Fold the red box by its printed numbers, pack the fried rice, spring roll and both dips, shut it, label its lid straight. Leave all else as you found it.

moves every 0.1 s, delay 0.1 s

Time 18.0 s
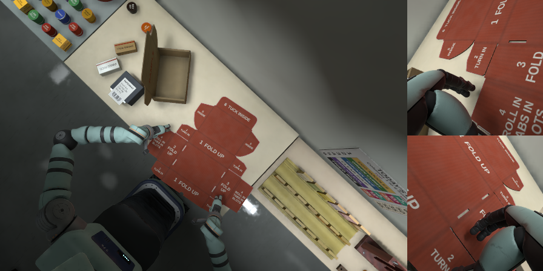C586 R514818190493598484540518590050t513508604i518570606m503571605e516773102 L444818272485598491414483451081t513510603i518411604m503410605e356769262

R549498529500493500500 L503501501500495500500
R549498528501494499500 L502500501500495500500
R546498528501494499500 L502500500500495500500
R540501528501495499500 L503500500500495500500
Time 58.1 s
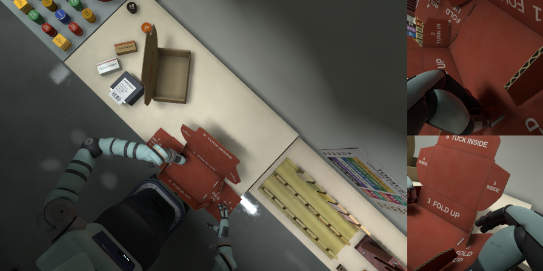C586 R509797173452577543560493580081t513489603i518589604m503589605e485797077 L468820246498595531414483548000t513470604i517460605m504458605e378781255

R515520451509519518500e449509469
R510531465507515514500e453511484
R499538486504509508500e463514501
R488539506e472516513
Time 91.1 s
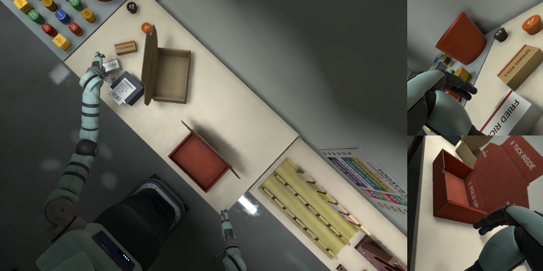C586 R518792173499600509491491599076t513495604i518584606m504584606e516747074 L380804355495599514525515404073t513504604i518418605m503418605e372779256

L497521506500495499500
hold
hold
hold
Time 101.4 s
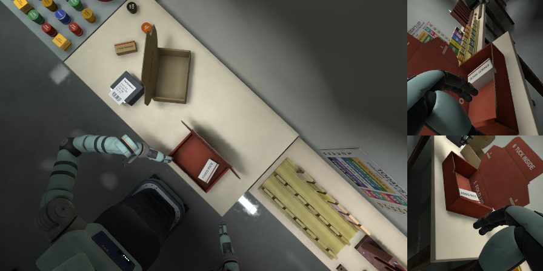C586 R516793159499600509491491599076t513495604i518584606m504584606e509734062 L447795245511599497404512527066t513500604i518422605m503422605e352781254

R497499486 L442496518500492501500e442484485
R497499486 L442496518500492501500e444483480
R497499486e493483496 L443496518500492502500e449483476
R497498488e493493494 L447495517500493502500e457486473
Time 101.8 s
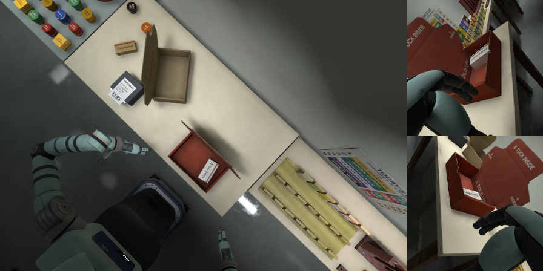C586 R515793153500600509491491599076t513495604i518584606m504584606e505722060 L419793254510599499402510514066t513500604i518422605m503422605e321773245

R498498491e495497495 L467497510501496501500e475491482
Re498499499 L488499503e492496495
L498499501500499501500e499499501
L500499501
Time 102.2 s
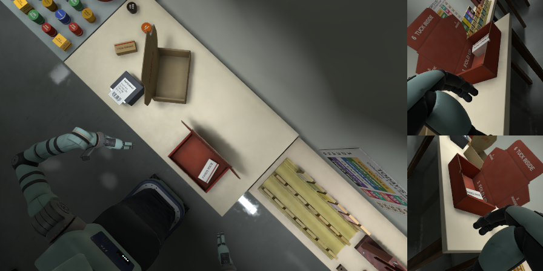C586 R514792150499600509491491599076t513495604i518584606m504584606e503721059 L408793257509600499401509509066t513500604i518422605m503422605e315771240

hold
hold
hold
hold
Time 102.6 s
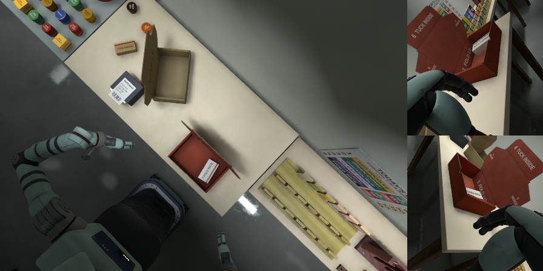C586 R515793150499600509491491599076t513495604i518584606m504584606e503722059 L408793258509600499401509508066t513500604i518422605m503422605e314771240

R498498499 L499499499
hold
R499498499
hold
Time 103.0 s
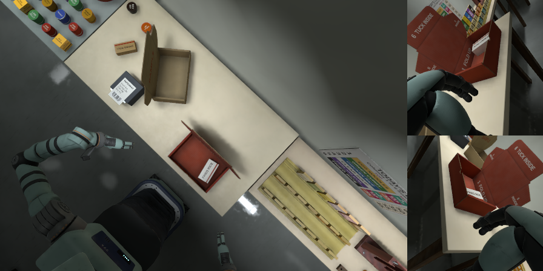C586 R514792150499600509491491599076t513495604i518584606m504584606e503722058 L408793257509600499401509508066t513500604i518422605m503422605e314771240

hold
B501503499
B505511494
B510523488
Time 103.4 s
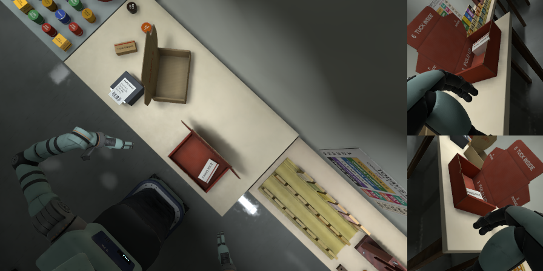C586 R514792150499600510492490599076t513495604i518584606m504584606e502722060 L408792258509600500401509509066t513500604i518422605m503422605e314771243

B515535483
B520545479
L497501504 B523552475
B524555473
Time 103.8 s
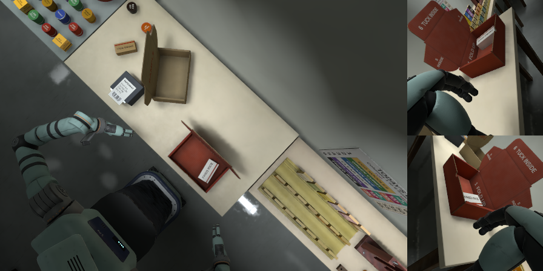C586 R507792163500600509498491600076t513495604i518584606m504584606e490721072 L408793278509600499402509515066t513500604i518422605m503422605e314771267

B525556473
B524554474
B522549476
B518541479
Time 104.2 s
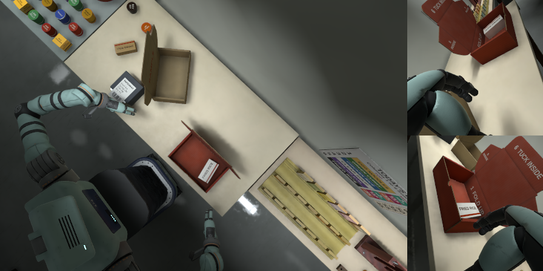C586 R499792179501600509506491599076t513495604i518584606m504584606e475722089 L410793301509600498403509523066t513500604i518422605m503422605e315771297

B514531484
B509520490
hold
hold
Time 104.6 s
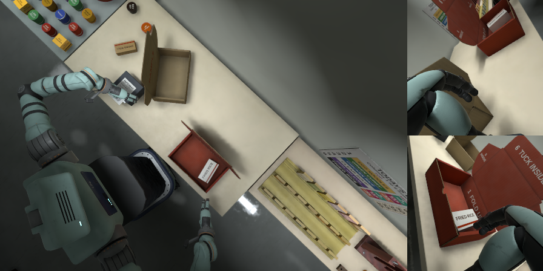C586 R497792186501600509509491599076t513495604i518584606m504584606e469723096 L412793310509600497404509526066t513500604i518422605m503422605e317770310

hold
hold
hold
hold
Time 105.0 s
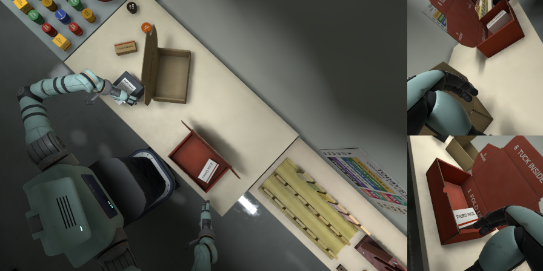C586 R497792184501600509509491599076t513495604i518584606m504584606e469722096 L412792308508600498404509526066t513500604i518422605m503422605e317771309

hold
hold
hold
hold
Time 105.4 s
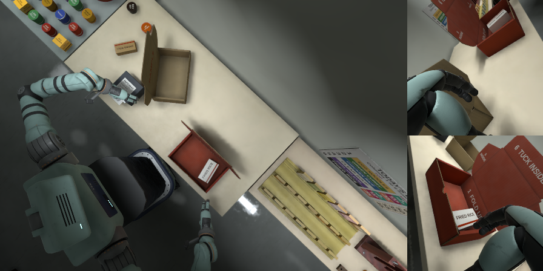C586 R497792184501600509509491599076t513495604i518584606m504584606e470722096 L412793309509600498404509526066t513500604i518422605m503422605e317771309

L497501517500486501500
L495504534501473503500
L493504539501468503500e495499497
L493504539501467503500e499501499
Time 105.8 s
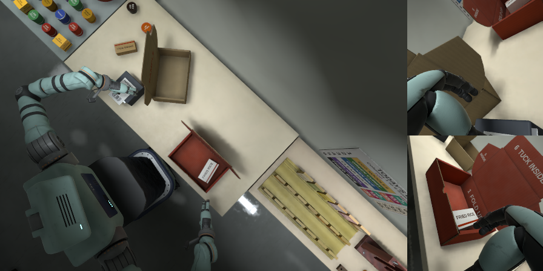C586 R497792184501600509509491599076t513495604i518584606m504584606e470722096 L410794319506600500400506501066t513500604i518422605m503422605e315769309

L494504539501467503500e502499502
L494504539502468503500e505497505
L494504540502468503500e508497507
L494504540501467503500e512498510
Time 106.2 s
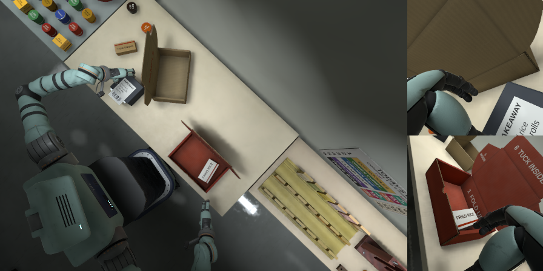C586 R497792184501600509509491599076t513495604i518584606m504584606e470721096 L408797338500600503414501448066t513500604i518422605m503422605e317769310

L494504540502467503500e516499511
L494504541502467503500
L494503541502467503500
L494504540502467503500
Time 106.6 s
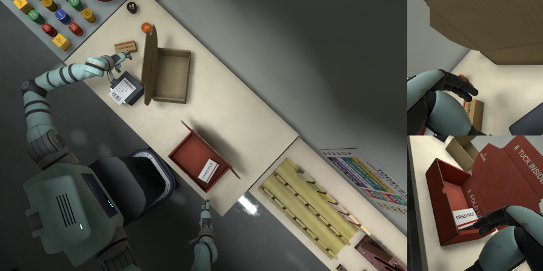C586 R497792184501600509509491599076t513495604i518584606m504584606e470722096 L406799354494600502444499417066t513500604i518422605m503422605e323768314

L493504540502468503500
L493504541502468503500
L494506540501467503500
L494510538501469503500
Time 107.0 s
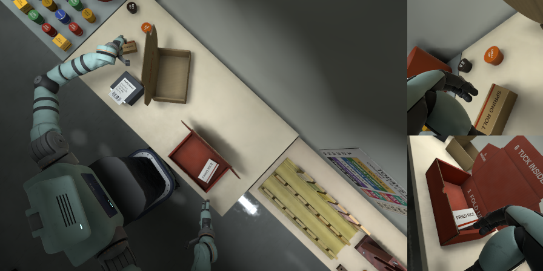C586 R497792184501600509509491599076t513495604i518584606m504584606e470722096 L403802374489599499496498400066t513500604i518422605m503422605e339769320

L495523528502477503500
L497533517502486502500
L498523507501493501500
L498508501501498500500
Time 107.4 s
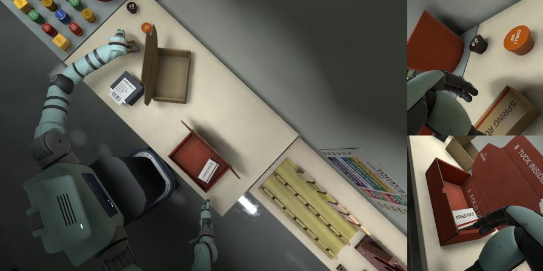C586 R497792184501600509509491599076t513495604i518584606m504584606e469722096 L401813383486599496520499402066t513500604i518422605m503422605e349773320

L499500499
hold
hold
hold
L500499500
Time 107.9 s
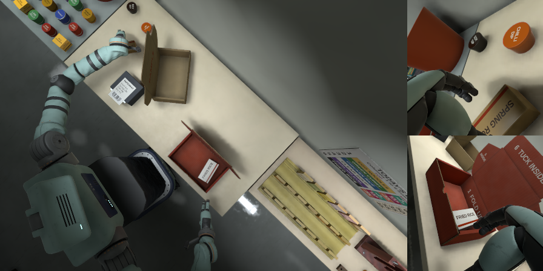C586 R497792184501600509509491599076t513495604i518584606m504584606e469722096 L401813383486599497520500402066t513500604i518422605m503422605e349773320

L501499500
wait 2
L499498499
hold
L496498499
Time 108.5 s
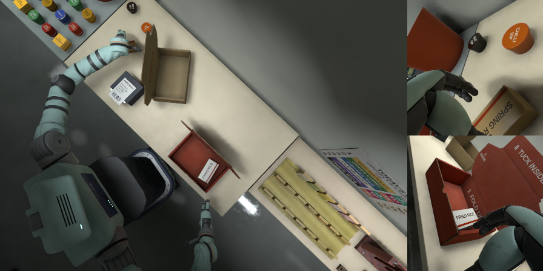C586 R497792184501600509509491599076t513495604i518584606m504584606e469722096 L402813383486599497520500402066t513500604i518422605m503422605e349773320

L490498498500501500500
L489498498500502500500
hold
L498498499
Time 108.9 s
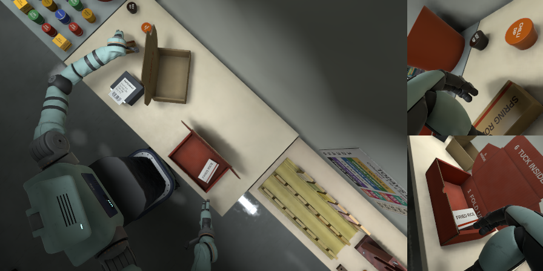C586 R497792184501600509509491599076t513495604i518584606m504584606e469722096 L398813383486599498518500402066t513500604i518422605m503422605e345772320

hold
hold
L500508500t500494500i500505500m500505500
L499518499
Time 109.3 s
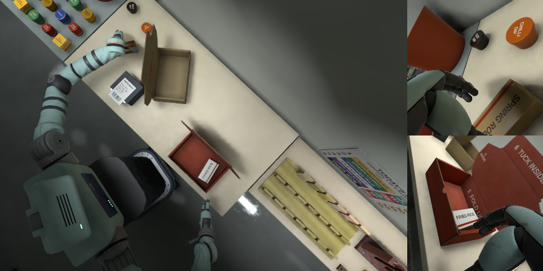C586 R497792184501600509509491599076t513495604i518584606m504584606e469722096 L398814383486599498518500402066t513500604i518422605m503422605e346773320

L499521499t500494500i500505500m500505500
L499519500t500494500i500505500m500505500
L499511499t500495500i500505500m500505500
L499503499t500495500i500505500m500505500
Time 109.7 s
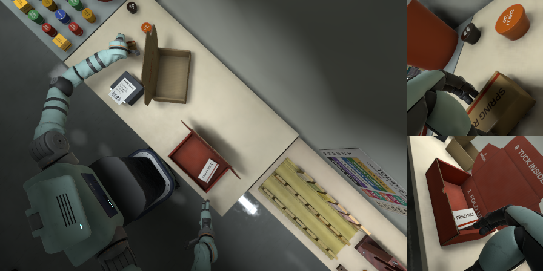C586 R497792184501600509509491599076t513495604i518584606m504584606e469722096 L398823383486599497519500402052t513493604i518429605m503428605e346776318

Lt500495500i500505500m500505500
Lt499500500i500505500m500505500
Lt500498500i500501500m500501500
Lt500493500i500503500
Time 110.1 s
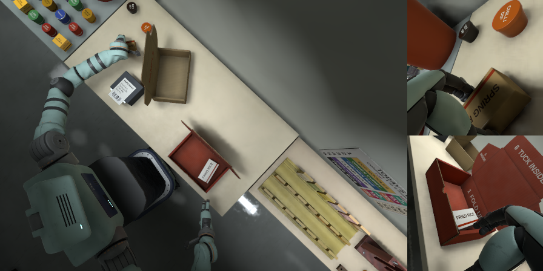C586 R497792184501600509509491599076t513495604i518584606m504584606e469722096 L398823383486599497518500402046t513492604i518433605m503433606e346776318

Lt501488499i500504499m500501499
Lt501487499i500506499m500503499
L500496499i500507499m500505499
L500481499i500508499
L499463499
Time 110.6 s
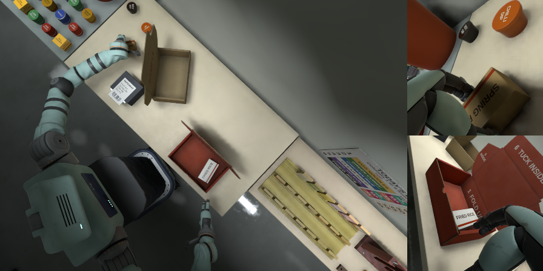C586 R497792184501600509509491599076t513495604i518584606m504584606e469722096 L398823383486599497518500402044t513489604i518432605m503432605e346776318

L500450493499504500500
L500445486498510501500
L500457475496520502500
L500473465495527503500
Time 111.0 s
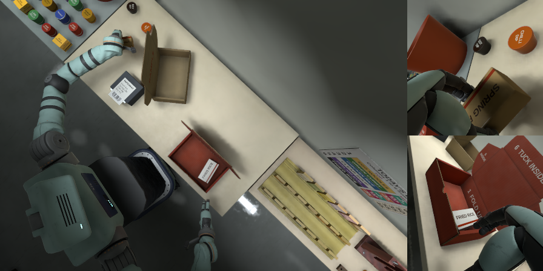C586 R497792184501600509509491599076t513495604i518584606m504584606e469722096 L399801379485599498507499400044t513489605i518433605m503432605e340768321

L500482461494530504500
L500486460493531504500
L501487459493531504500
L501487459493531503500
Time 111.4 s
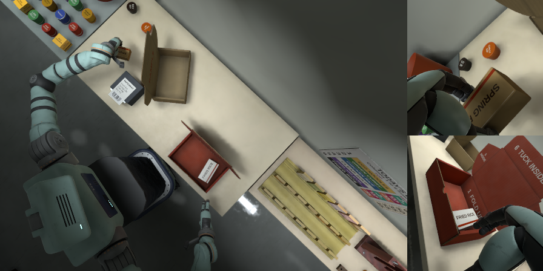C586 R497792184501600509509491599076t513495604i518584606m504584606e469722096 L399794362478598498463490408044t513489605i518433605m503432605e329764319

L500487460493531503500
L500488460493531503500
L500490460494531502500e490500495
L500492461495531501500e493506494
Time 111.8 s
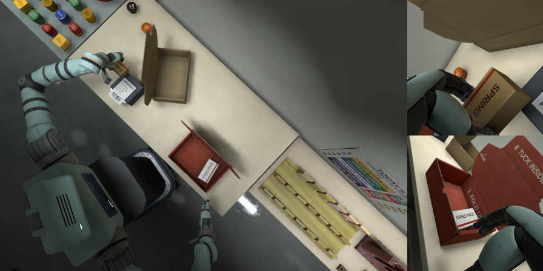C586 R497792184501600509509491599076t513495604i518584606m504584606e469722096 L399789344473596501426480435044t513489605i518433605m503432605e322762316

L501495461495532500500e494510493
L501498462495532499500e496512492
L501501464495531498500e497516491
L501504465496531496500e498520489
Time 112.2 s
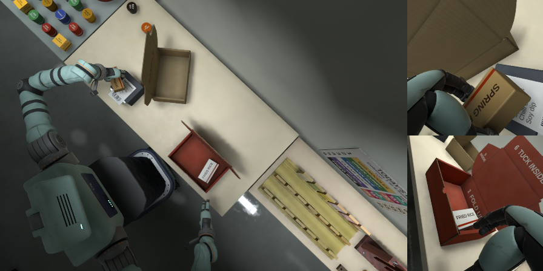C586 R497792184501600509509491599076t513495604i518584606m504584606e469722096 L399788328476597508405478478044t513489605i518433605m503432605e320767313

L501507465496531494500e499524486
L502508466496531494500e501524486
L502509467497531493500e503524485
L502510468497531493500e504524485
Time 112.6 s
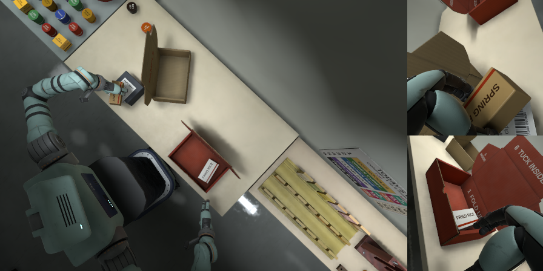C586 R497792184501600509509491599076t513495604i518584606m504584606e469722096 L401791314488599512404486524044t513489605i518433605m503432605e320778306

L503511468496531493500e506522487
L505510467496530493500e509519489
L510510464497530493500e515518493
L518510461497529493500e523518498
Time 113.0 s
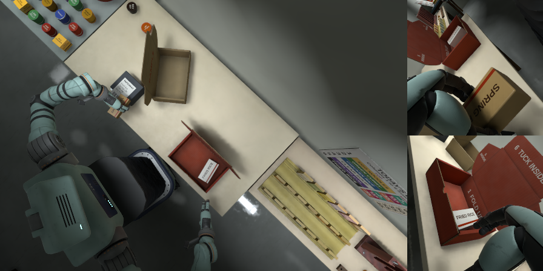C586 R497792184501600509509491599076t513495604i518584606m504584606e470722096 L403796299504599509425497566044t513489605i518433605m503432605e324787301

L530508460498522494500e536518503
L541504461499515496500e549517506
L549500464e558515506
L554498467500499500500e562511503
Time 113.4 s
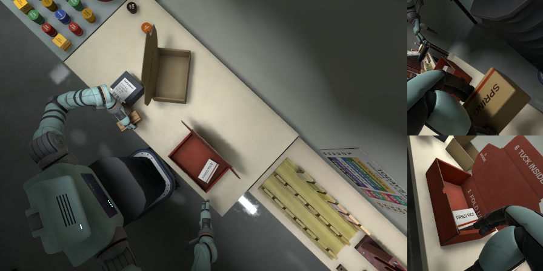C586 R497792184501600509509491599076t513495604i518584606m504584606e470722096 L418800282514599504448503585044t513489605i518433605m503432605e344794303

L555497469500495500500e563508498
L555496470501494500500e563506492
L555496470501494500500e562504486
L555496470500495500500e560501481
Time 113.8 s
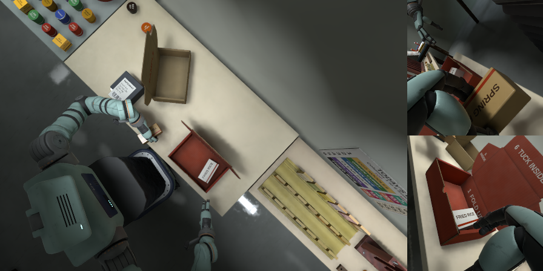C586 R497792184501600509509491599076t513495604i518584606m504584606e470722096 L443800268512599506444502583044t513489605i518433605m503432605e372796300

L555496470500495500500e556498478
L555496470501494499500e553495474
L555496470501494499500e550491471
L551497472501495499500e544486477
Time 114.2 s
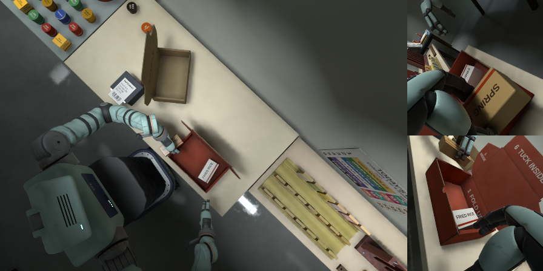C586 R498792184501600509509491599076t513495604i518584606m504584606e470722096 L467799254510599508438500579044t513489605i518433605m503432605e396793290

L531497483e526489488
L509498496500498499500
hold
L498498502
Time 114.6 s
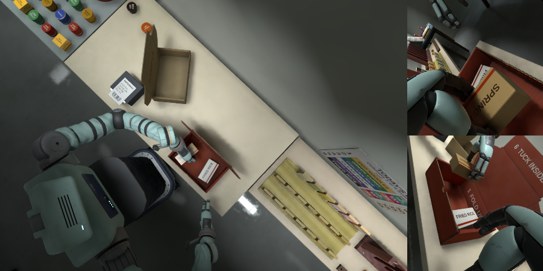C586 R498793184501600509509491599076t513495604i518584606m504584606e470722096 L479799248510599509436499577044t513489605i518433605m503432605e402791287

hold
L500498500
L503505503e500498503
L510517508e499497507
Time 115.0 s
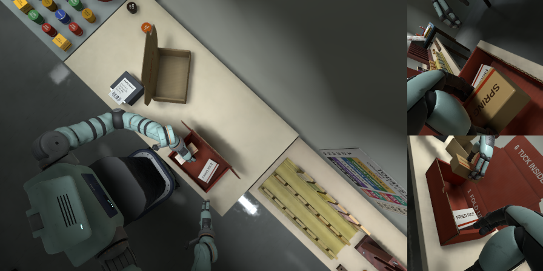C586 R497792184501600509509491599076t513495604i518584606m504584606e469722096 L479799248511599509436500577044t513489605i518433605m503432605e402790287

L510527509e496502502
L505533505e492510494
L500534501
L498531499e491508498
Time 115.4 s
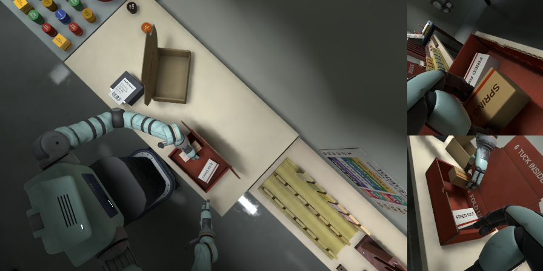C586 R498792184501600509509491599076t513495604i518584606m504584606e469722096 L483812251510599509436500576044t513489605i518433605m503432605e399793286

L498525500e493502504
L498518501
L499510501
L499503500
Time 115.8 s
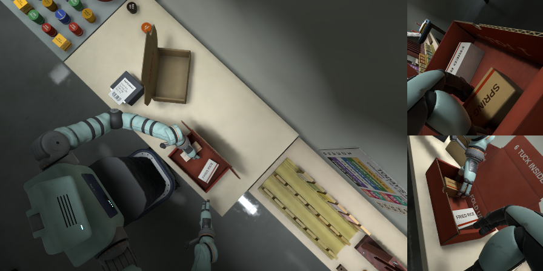C586 R497792184501600509509491599076t513495604i518584606m504584606e469722096 L482822251511599509436500576044t513489605i518433605m503432605e397795287

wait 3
Lt500494500i500503500m500502500
L499498500t500499500i500500501m500501500
Lt500501500i500499500m500499500
L499495500t500501500i500498500m500498500
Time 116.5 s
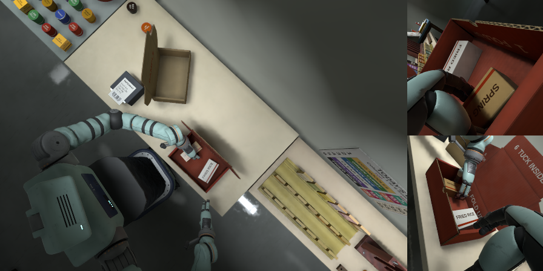C586 R497792184501600509509491599076t513495604i518584606m504584606e470722096 L482823251511599509435500576045t513490605i518432605m503432605e397794287

L498481501t500502500m500497500
L498466501t500502500i500497500m500497500
L499459500t500508500i500492500m500492500
L497460497500501501500t500509500i500491500m500491500
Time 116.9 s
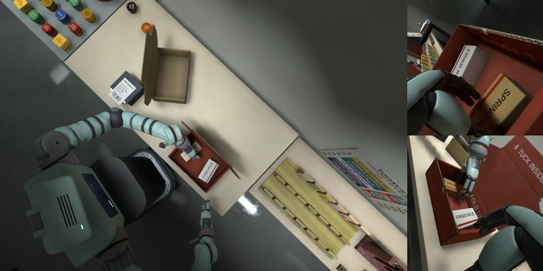C586 R497792184501600509509491599076t513495604i518584606m504584606e469722096 L482813251511599509435500576051t513492605i518429605m503429605e400790290

L484464487503506503500
L470471476507512505500
L455482474508515506500e505488509
L446491481507515506500e495493513
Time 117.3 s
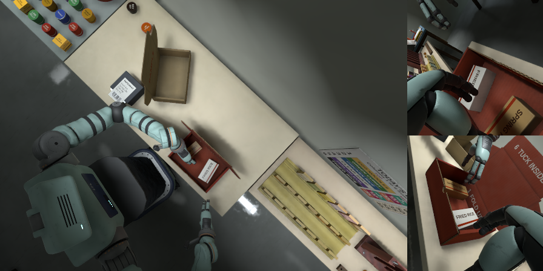C586 R498792184501600509509491599076t513495604i518584606m504584606e469722096 L473799244508599515445491583067t513500605i518421605m503421605e404783295

L446494507503509504500e476498524
L451494535498501501500e456503532
L457494551494496499500e441505533
L461494556493494498500e435504528
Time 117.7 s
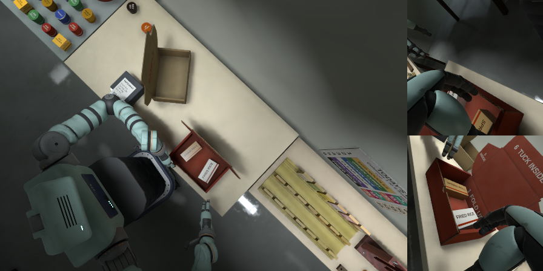C586 R497792184501600509509491599076t513495604i518584606m504584606e470722096 L454797248506598518454487588067t513501605i518421605m503421605e393783304

L463494557493494497500e432501521
L464495556493493497500e432498515
L463494557493493497500e434496508
L463494558493493497500e438494502
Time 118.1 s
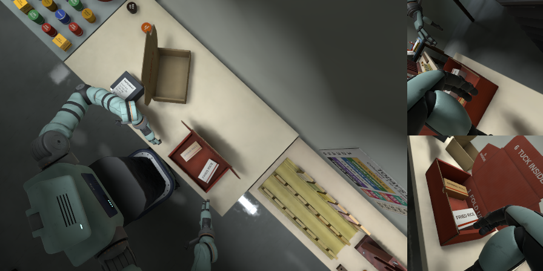C586 R497792184501600509509491599076t513495604i518584606m504584606e469722096 L436794276511599506444501583067t513501605i518421605m503421605e356784314

L463494558493493497500e444492497
L464495558493492497500e451491494
L466495559494491497500e459491493
L469496560494489498500e469492494
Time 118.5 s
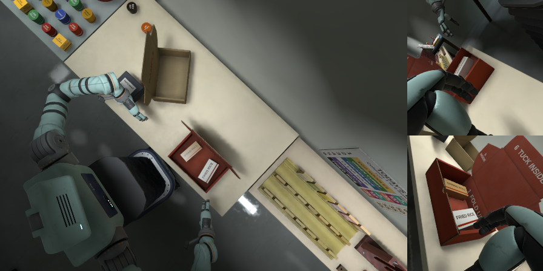C586 R497792184501600509509491599076t513495604i518584606m504584606e469722096 L421792301516599496436513576067t513501605i518421605m503421605e334781312

L476499562495483498500e480496495
L485502564496477499500e490499496
L495504563498471500500e500502498
L503506561499468501500e508505500
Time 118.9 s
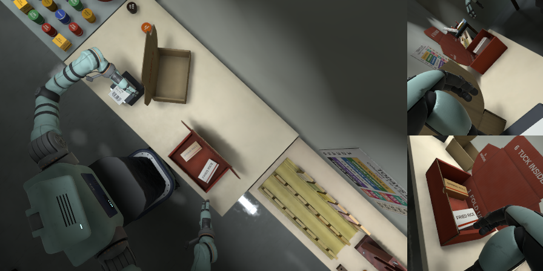C586 R497792184501600509509491599076t513495604i518584606m504584606e470722096 L413792328520598493418521553067t513501605i518421605m503421605e330780310

L507507559499467501500
L508507558500466501500
L509507558500466501500
L509508559500466501500
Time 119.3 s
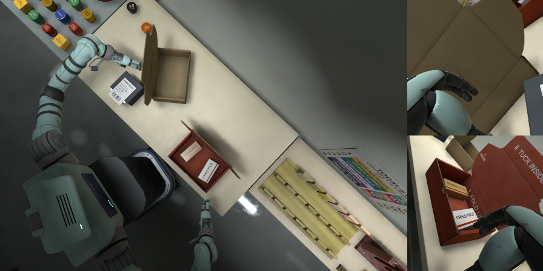C586 R497792184501600509509491599076t513495604i518584606m504584606e469722096 L417795353520598500402520508067t513501605i518421605m503421605e336781313

L509508559500466501500e526502507
L509507558500466501500e530500508
L510507558500466501500e533495509
L510507558500466501500e538491510
